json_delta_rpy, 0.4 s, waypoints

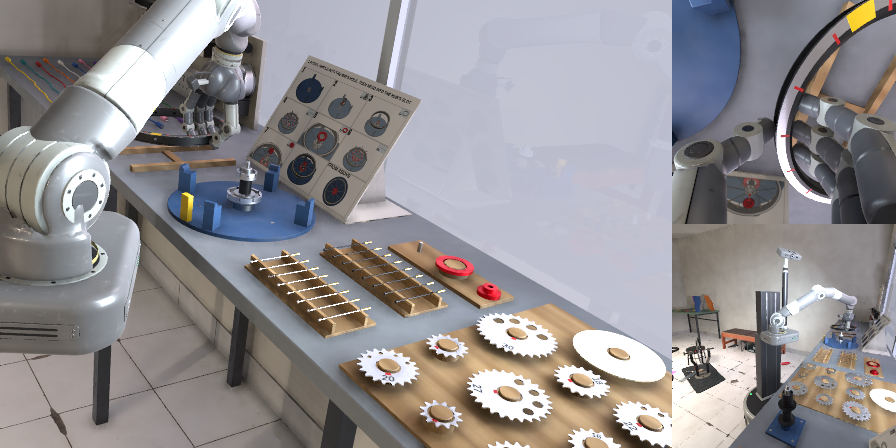R 266 691 93, -12 14 -98, -69 70 18, 14, tips 0 -21 175, 30 21 178, 0 16 178, -30 21 179. Base. Camera 232 -864 552, 21 90 -38, 98 -16 15

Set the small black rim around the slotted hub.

{"arm": {"position": {"x": 0.8, "y": 0.2, "z": 9.7}, "rotation": {"roll": 0.2, "pitch": 0.5, "yaw": 0.0}, "grip": 0.00, "thumb": {"thumb_x": 0.0, "thumb_y": 18.1, "thumb_z": -7.0}, "index": {"index_x": 0.0, "index_y": -13.2, "index_z": -5.2}, "middle": {"middle_x": 0.0, "middle_y": -11.3, "middle_z": -4.2}, "ring": {"ring_x": 0.0, "ring_y": -12.2, "ring_z": -4.1}}, "base": {"forward": -0.1, "left": 0.0, "turn_left": 0.0}}
